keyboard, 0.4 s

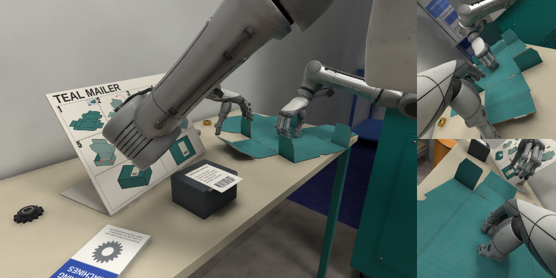R 319 354 956, 3 100 -6, -91 0 -42, 26, tips 15 29 134, 25 71 135, 7 72 134, -11 75 131. L 85 271 836, 13 98 15, -78 19 -60, 104, tips 8 17 129, 25 -120 131, 6 -122 130, -11 -122 126. Base. Camera 372, 0 36 93, 100 1 0

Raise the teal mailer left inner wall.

R> z4 L> a4 f6 s2 i1 e1 l3 thumb 1 -4 3 index 0 7 3 middle 0 7 3 ring 0 10 5
